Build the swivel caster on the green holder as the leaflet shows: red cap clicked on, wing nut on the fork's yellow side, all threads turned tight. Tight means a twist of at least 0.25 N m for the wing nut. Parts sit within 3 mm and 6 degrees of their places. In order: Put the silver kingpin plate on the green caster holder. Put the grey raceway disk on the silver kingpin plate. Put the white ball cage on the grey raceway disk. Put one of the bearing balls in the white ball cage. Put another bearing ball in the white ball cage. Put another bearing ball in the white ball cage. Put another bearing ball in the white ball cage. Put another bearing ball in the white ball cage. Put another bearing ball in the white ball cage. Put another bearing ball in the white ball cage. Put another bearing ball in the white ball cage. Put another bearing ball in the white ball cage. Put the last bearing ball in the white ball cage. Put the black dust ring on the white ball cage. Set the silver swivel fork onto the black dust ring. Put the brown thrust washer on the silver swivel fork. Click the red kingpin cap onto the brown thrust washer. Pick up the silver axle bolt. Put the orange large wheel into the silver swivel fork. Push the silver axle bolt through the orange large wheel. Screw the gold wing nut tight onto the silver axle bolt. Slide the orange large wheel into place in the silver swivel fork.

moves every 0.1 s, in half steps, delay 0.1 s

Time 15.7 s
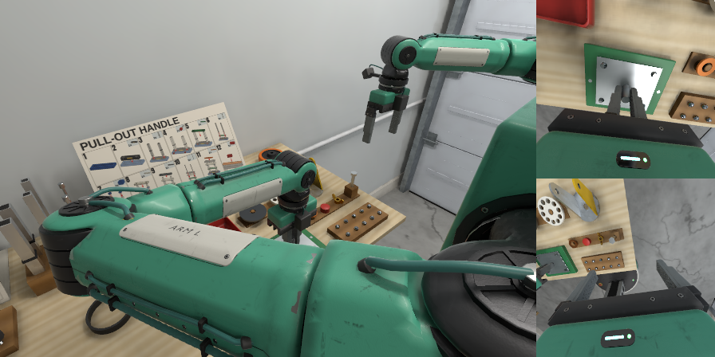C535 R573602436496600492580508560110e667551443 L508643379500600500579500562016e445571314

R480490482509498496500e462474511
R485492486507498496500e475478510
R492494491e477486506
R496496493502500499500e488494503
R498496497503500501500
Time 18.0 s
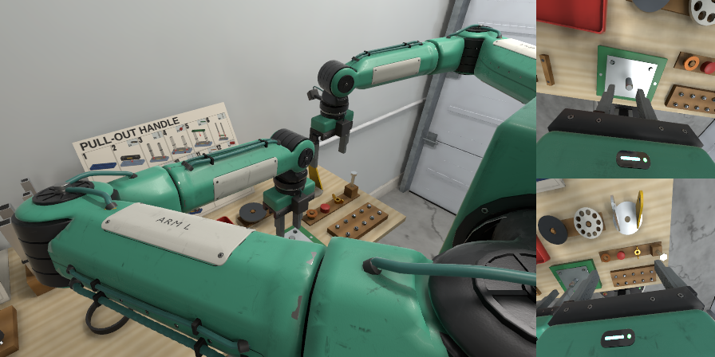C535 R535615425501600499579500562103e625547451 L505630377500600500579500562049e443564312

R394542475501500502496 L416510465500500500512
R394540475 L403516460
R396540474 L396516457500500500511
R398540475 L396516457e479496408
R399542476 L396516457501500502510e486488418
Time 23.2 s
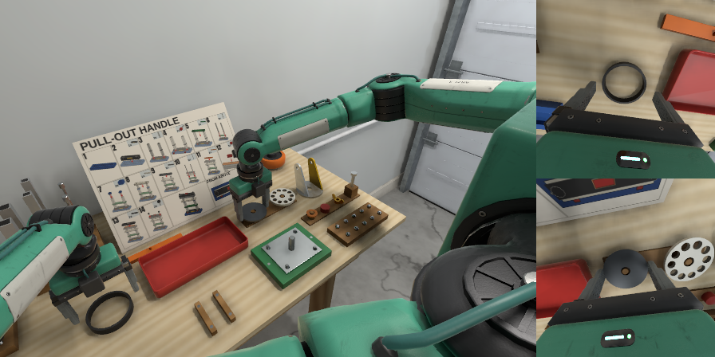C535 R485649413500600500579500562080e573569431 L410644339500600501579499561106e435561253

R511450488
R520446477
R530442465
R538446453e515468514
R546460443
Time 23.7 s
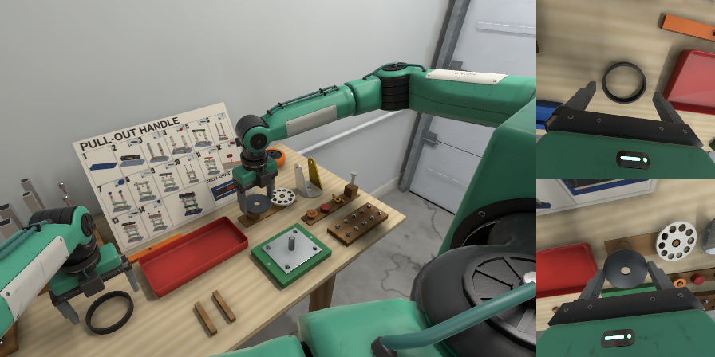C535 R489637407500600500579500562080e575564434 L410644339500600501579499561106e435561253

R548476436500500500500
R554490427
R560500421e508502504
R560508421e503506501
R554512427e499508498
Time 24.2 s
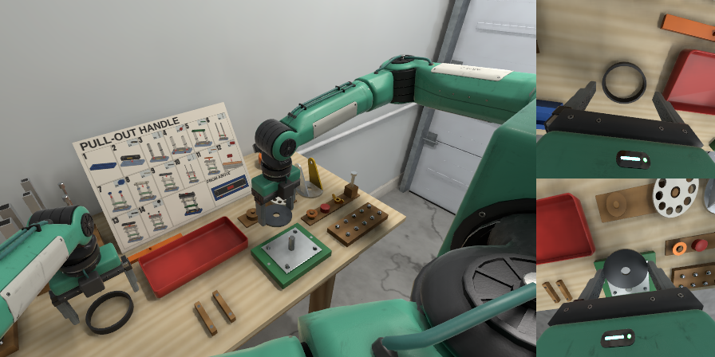C535 R503633389500600500579500561080e579561437 L410644339500600501579499561106e435561253

R542514445e498516497
R530512463e499512498
R515504483
hold
R502498499
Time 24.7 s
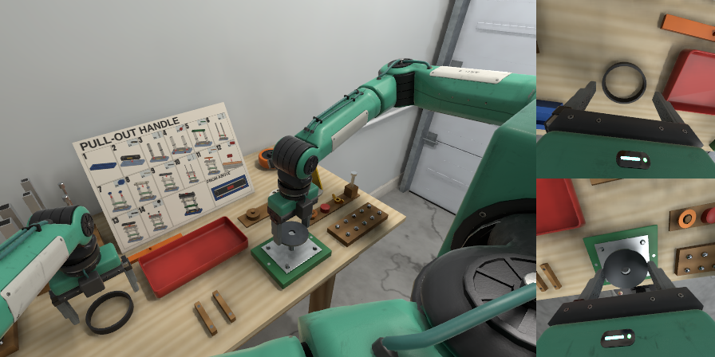C535 R511636378500600500579500561080e579563437 L410644339500600501579499561106e435561253

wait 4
R503500498498500501500
R502504496498502501500
R502506496498502501500
R503506498
R503508498
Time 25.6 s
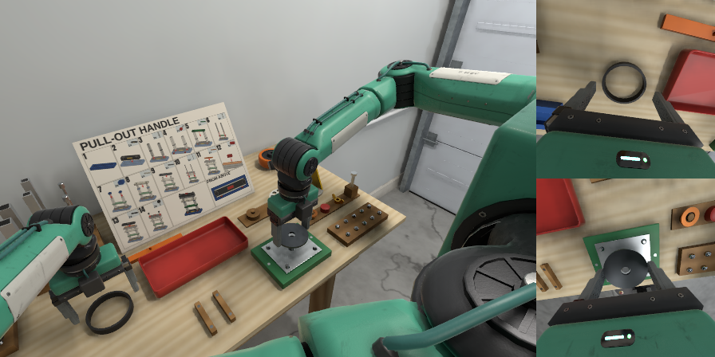C535 R511637377500600499579501561080e580564437 L410644339500600501579499561106e435561253

R504508499
R503508501
R503508501
R502508499
R502508499
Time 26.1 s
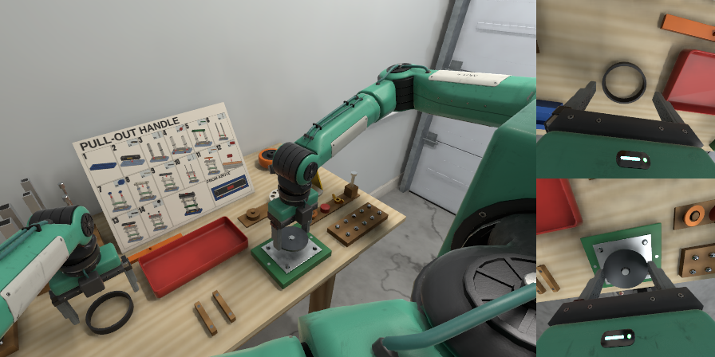C535 R511640377500600499579501561080e580566436 L410644339500600501579499561106e435561253

R503508501
R503508501
R502508499
R502508499
R503508501
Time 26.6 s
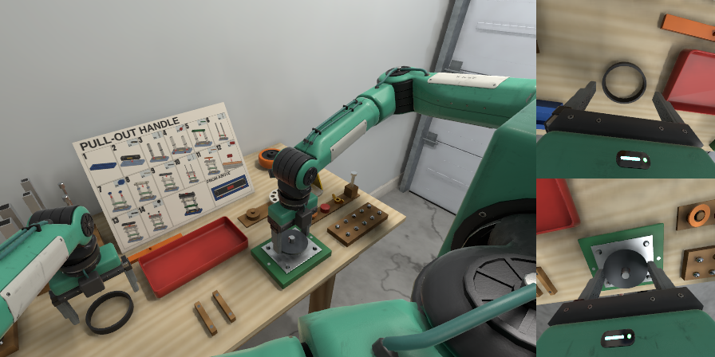C535 R511643377500600499579501561080e580567436 L410644339500600501579499561106e435561253

R503508501
R503508501
R502506499
R502506499
R503508501
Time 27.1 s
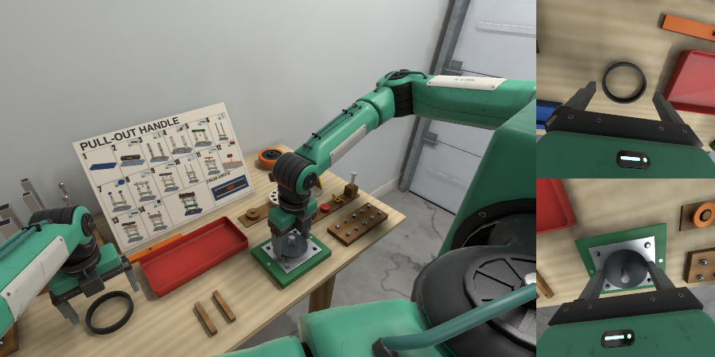C535 R511646377500600499579501561080e580569436 L410644339500600501579499561106e435561253

R503508501
R503506501
hold
hold
R503500501500500500513
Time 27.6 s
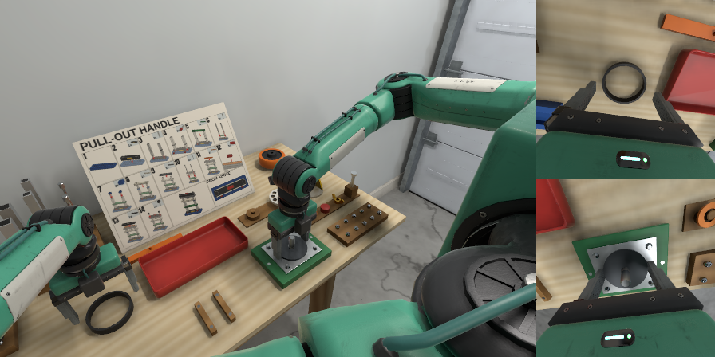C535 R511648377500600499579501561080e580570435 L410644339500600501579499561106e435561253

hold
hold
hold
R502496499
R503482501
R502468503
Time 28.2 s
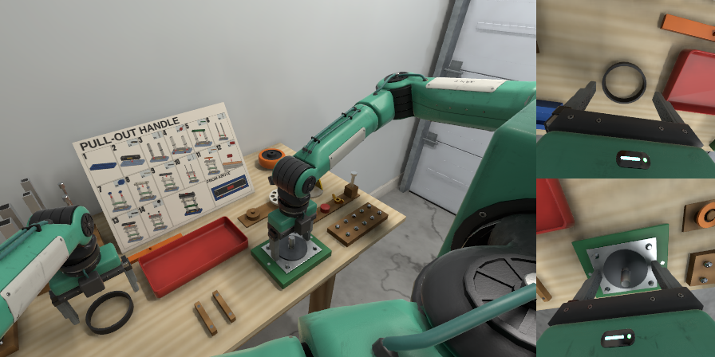C535 R511648377500600499580501561093e580570436 L410644339500600501579499561106e435561253

R503464515
R501470530501500502503e512476511
R498484554
R498494576
R497498596
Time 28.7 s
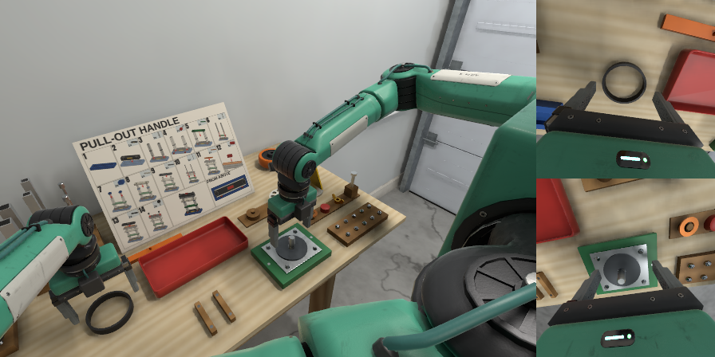C535 R510641386500600499579501561096e585565439 L410644339500600501579499561106e435561253

R498498608
R498498610e536490517
R497498606500500500500e528492513
R494498605500500500503e523498509
R497500599e519502507
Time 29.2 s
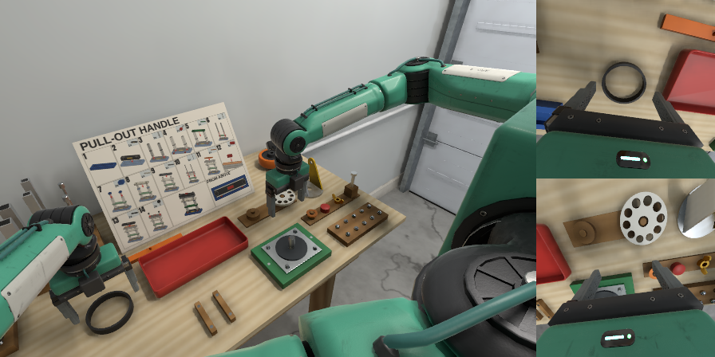C535 R509641411499600499579501561096e593563443 L410644339500600501579499561106e435561253

R498498576e509500503
R502498552500500500500e504498502
R501498526
hold
hold
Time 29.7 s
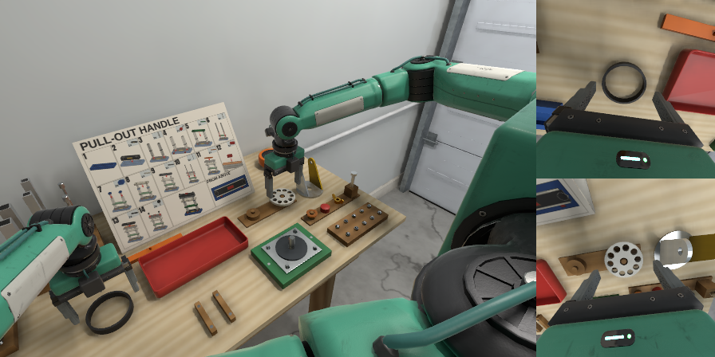C535 R508642429500600499579501561099e596563445 L410644339500600501579499561106e435561253

hold
hold
R498514501
R495528503
R497536502
R498530501
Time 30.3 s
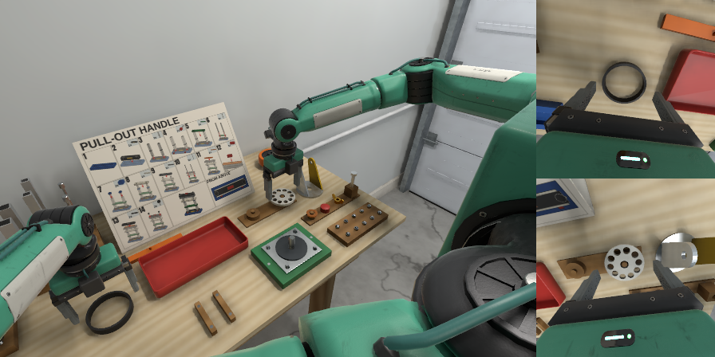C535 R507645429500600499579501561099e595565444 L410644339500600501579499561106e435561253

R502518499
R503506501
hold
R503498501
R502498499500502500460
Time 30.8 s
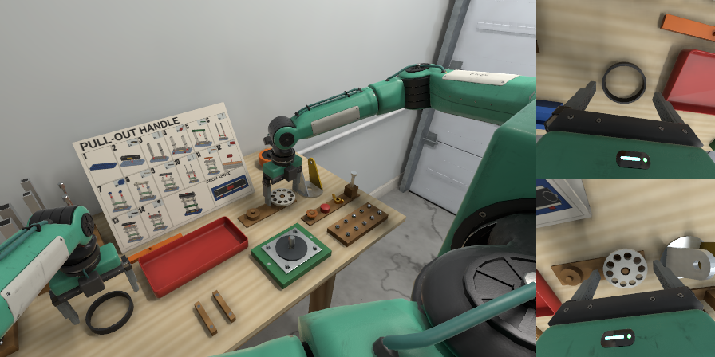C535 R507650429500600499579501561099e595567443 L410644339500600501579499561106e435561253

R502498499500502500460
R502498499500500500460
R503498501500498500490
R503498501500500500490
R503498501500500500490
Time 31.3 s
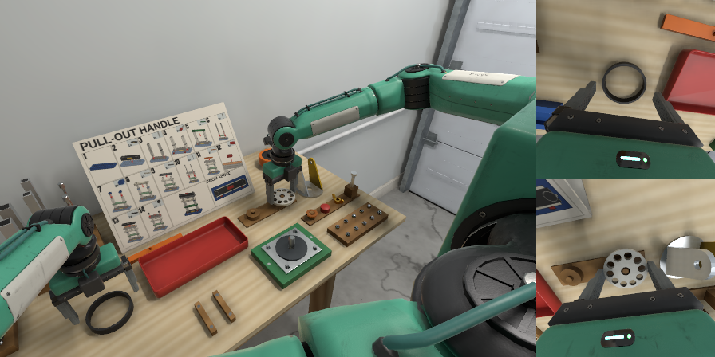C535 R507650429500600499580501560079e594567443 L410644339500600501579499561106e435561253

hold
hold
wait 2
R503480498
R503460493
R504448481
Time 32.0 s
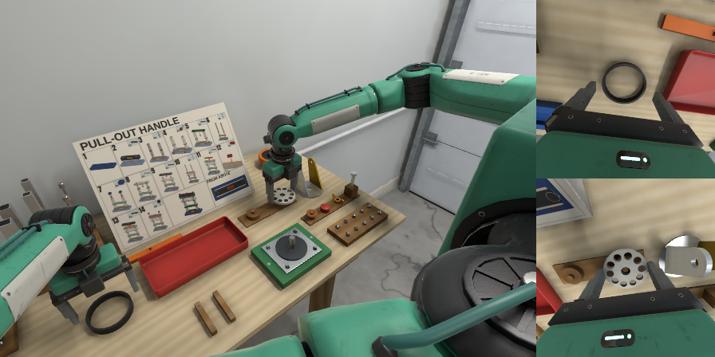C535 R507647429500600499580501561079e595567443 L410644339500600501579499561106e435561253

R507448464500498500500e499474503
R508446441e497470502
R509448421500496500500e490470500
R510464408500494500500
R511480398500494500500
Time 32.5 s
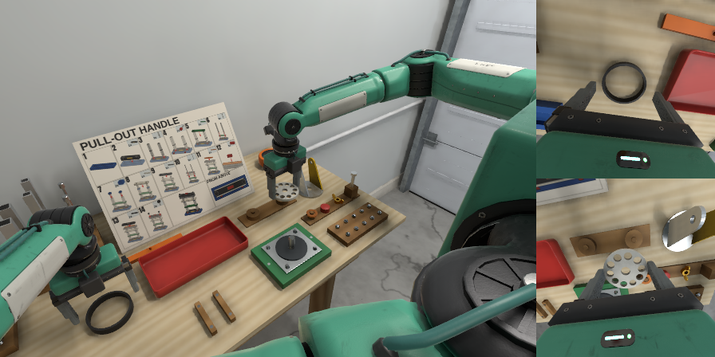C535 R508634415500600499578501562079e594559444 L410644339500600501579499561106e435561253

R511494391500494500500
R510502390500494500500
R509508392498494501500e457512479
R510514397498494501500e455512477
R509514421e461512478
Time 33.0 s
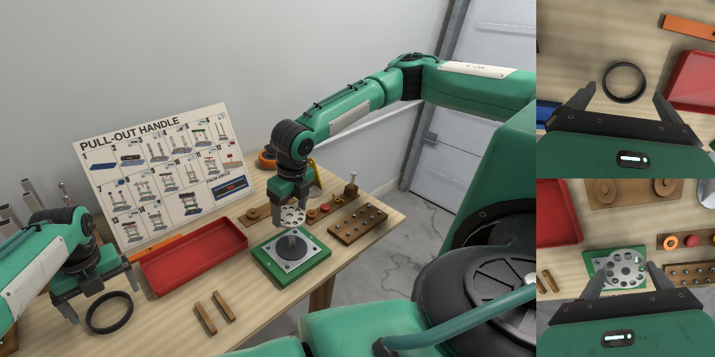C535 R510634384499600499574501567079e583560439 L410644339500600501579499561106e435561253

R509512446500498500500
R505504472
hold
hold
hold
hold
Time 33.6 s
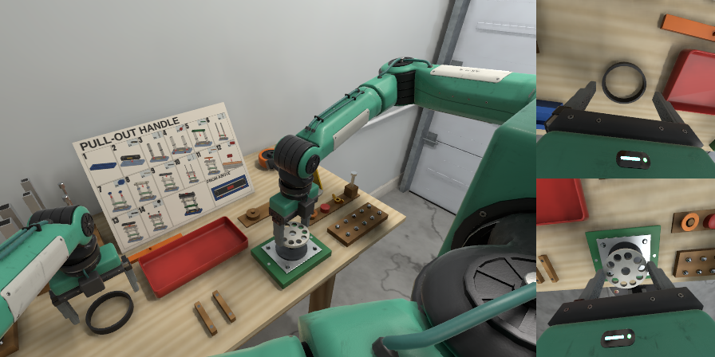C535 R511635377500600499574501568079e580562437 L410644339500600501579499561106e435561253

R501500502
R501506502
R501510502501500502500
R502510499
R502510499
R503510501
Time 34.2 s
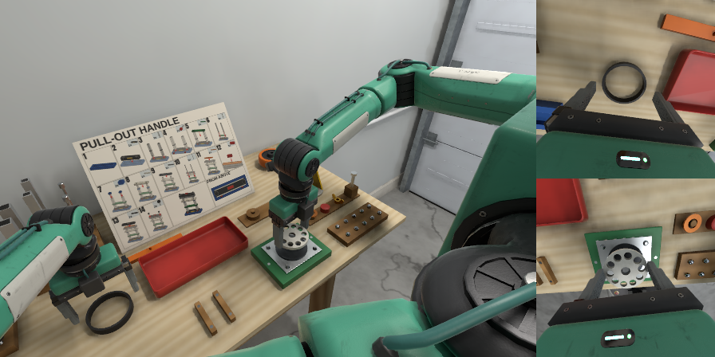C535 R511638377499600499574501568079e579563437 L410644339500600501579499561106e435561253

R503510501
R503510501
R502510499
R502510499
R503510501
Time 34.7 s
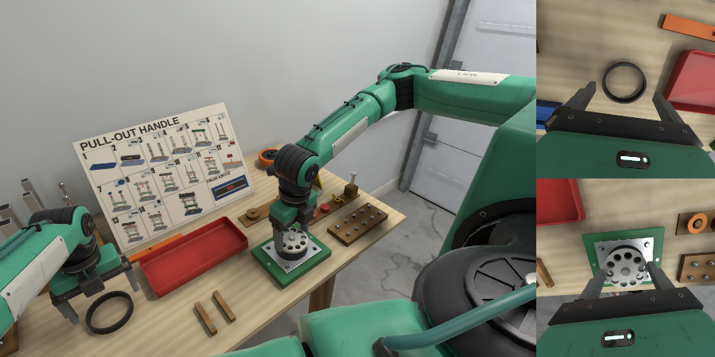C535 R511641377499600499574501568079e579565436 L410644339500600501579499561106e435561253

R503510501
R503508501
R503508501
R503510501
R503512501
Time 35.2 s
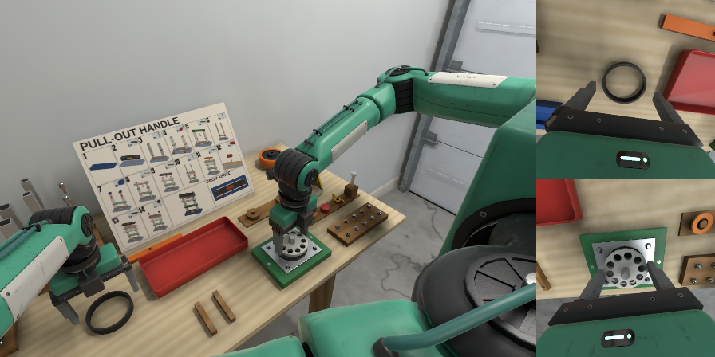C535 R511644377499600499574501568079e580567436 L410644339500600501579499561106e435561253

R503510501
R502510499
R503508501
hold
R503502501
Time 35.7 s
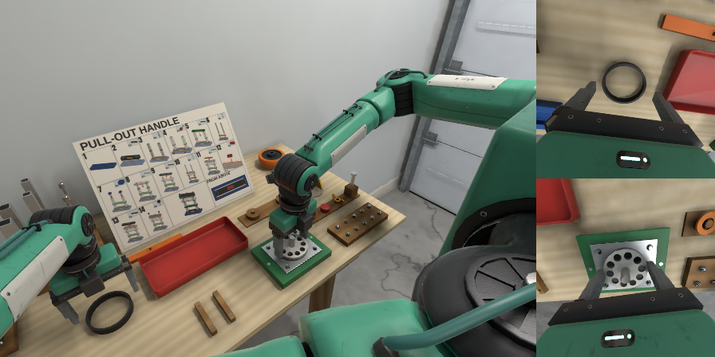C535 R511646377499600499574501568079e580568436 L410644339500600501579499561106e435561253

R503498501
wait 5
R503498501500500500513
hold
hold
R502498499
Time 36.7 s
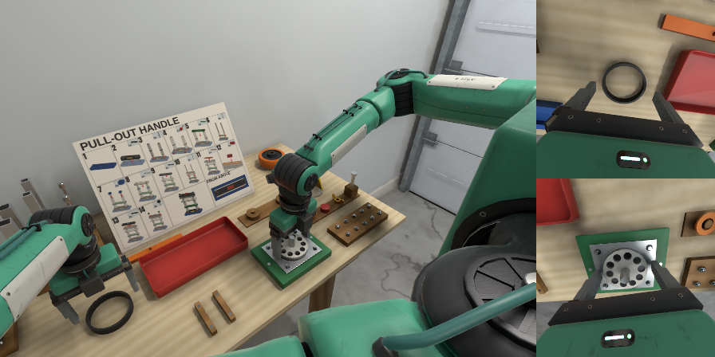C535 R511646377499600499574501568092e580568436 L410644339500600501579499561106e435561253

R502488499
R502468499
R502454499
R504454499
R508466502500494500497
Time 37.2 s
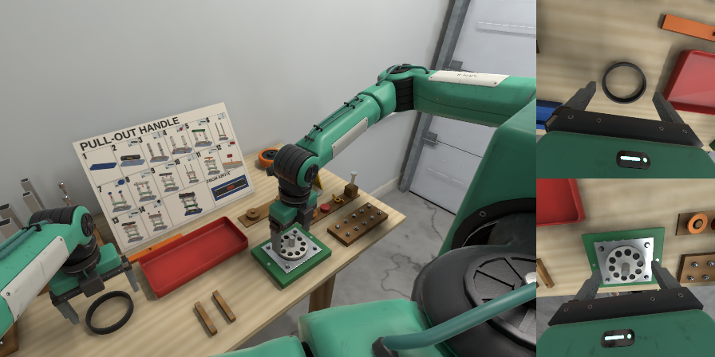C535 R511640377499600499574501568092e580566436 L410644339500600501579499561106e435561253

R511482505500486500500
R516494509500476500495
R522498511500468500500
R526498514500464500495
R527500515502460499500e521484513
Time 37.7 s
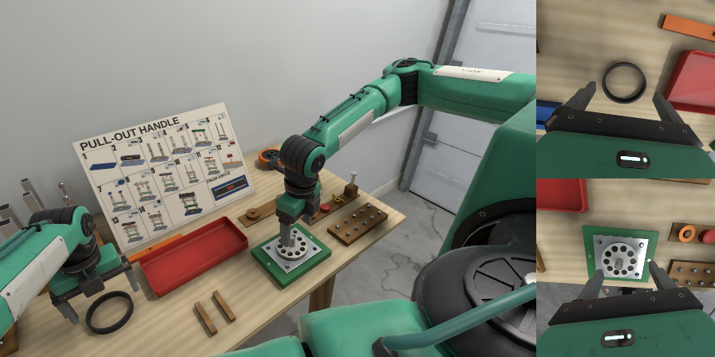C535 R515636380499600499556502583079e584563439 L410644339500600501579499561106e435561253

R527500515502460499495
R526498514500460500500
R526498514500460500494
R527498515502460499500
R527500515501460497495
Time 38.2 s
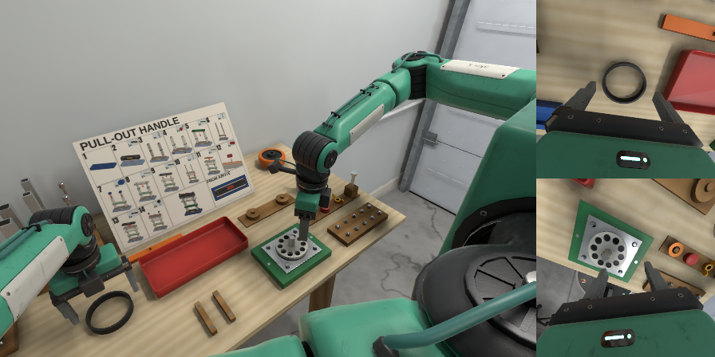C535 R522636384499600499522501598068e590559443 L410644339500600501579499561106e435561253

R526500514499462498500
R525498515500462500495
R526498514500460500500
R527498515502460499494
R527498515502462499500e523488509
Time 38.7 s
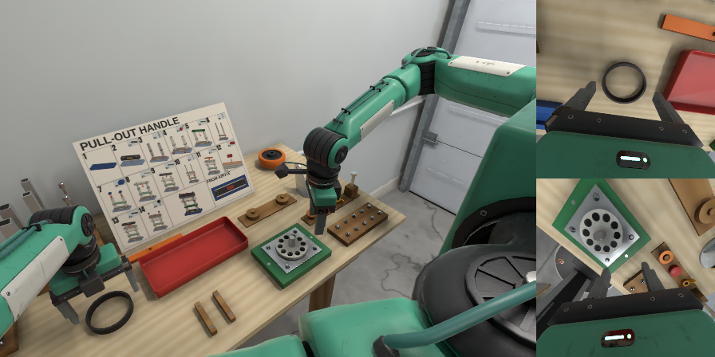C535 R528636387499600499486501599052e597558445 L410644339500600501579499561106e435561253

R526498514500460500495e522486507
R526500514500460500500
R527498515500460500495
R529500514501460497500
R527498515501462497495
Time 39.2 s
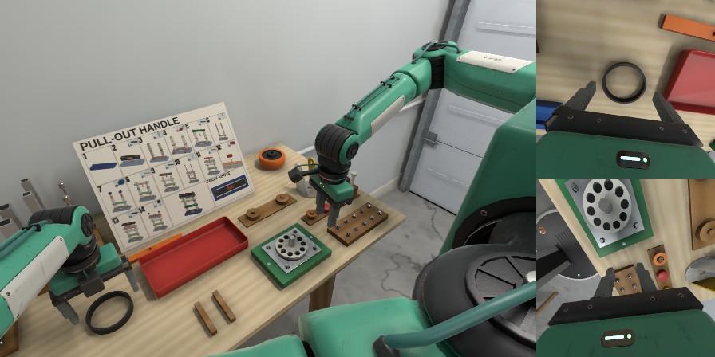C535 R534636391499600498454501589042e603555447 L410644339500600501579499561106e435561253

R526498514502462499500
R526498514500460500494
R527500515500460500500
R527500515500462500496
R523500513500464500500e518490502
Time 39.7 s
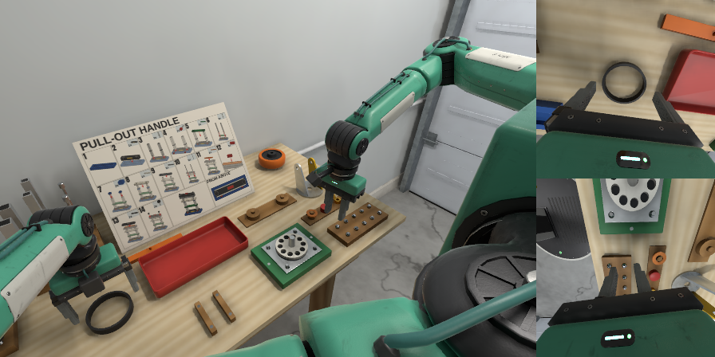C535 R540636395500600498425501567027e610553449 L410644339500600501579499561106e435561253

R519504511502470499497e514492503
R516514509502478499500e508500502
R512528504500486500500
R507536503
R504532502500498500500
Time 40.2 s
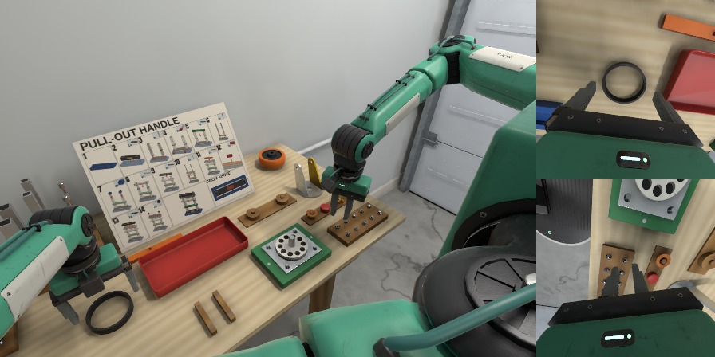C535 R544641397500600498413500549024e614553450 L410644339500600501579499561106e435561253

hold
R502502499
hold
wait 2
R501510494
R499522491
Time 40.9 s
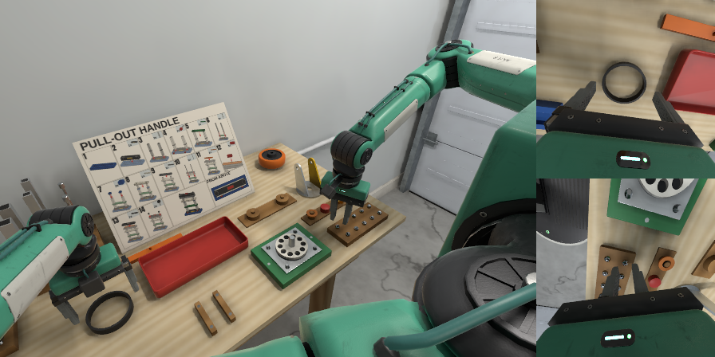C535 R544644397500600499413501549024e613556449 L410644339500600501579499561106e435561253

R498530494
R499526498
R502516499
hold
hold
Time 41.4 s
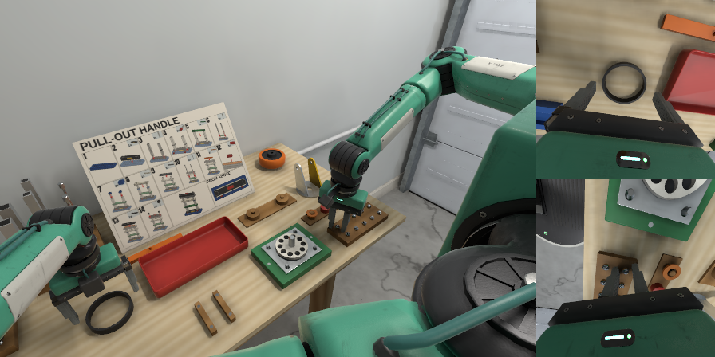C535 R543650396500600498413501549024e612560449 L410644339500600501579499561106e435561253

R504498499500500500476
hold
hold
hold
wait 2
R501486497
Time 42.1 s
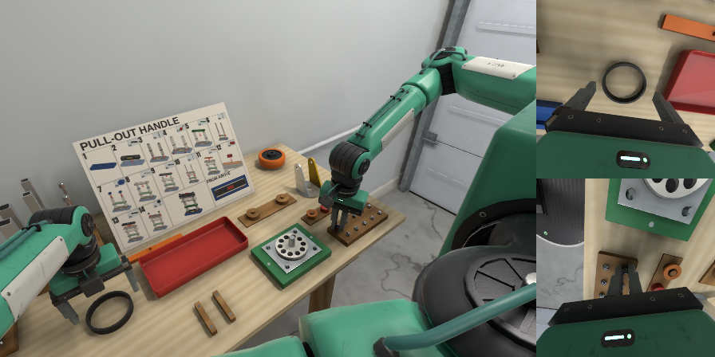C535 R544650396500600498413501549011e612559449 L410644339500600501579499561106e435561253

R498472497
R490468490
R479472480
R463476467e450490490
R451476456e430492482
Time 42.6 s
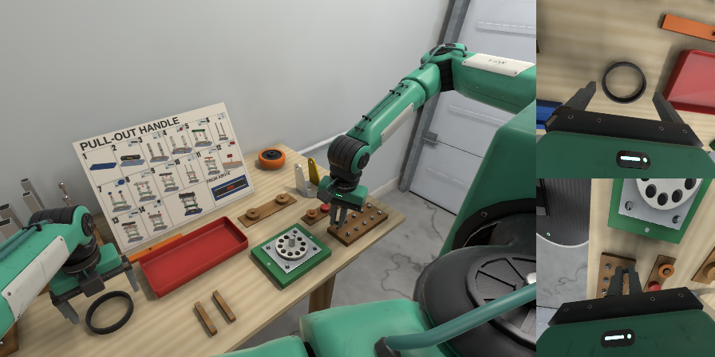C535 R541644394500600498413501549011e609557448 L410644339500600501579499561106e435561253

R440474444e419494477
R434474438e416498472
R435476440e418496468
R439476445
R455482458
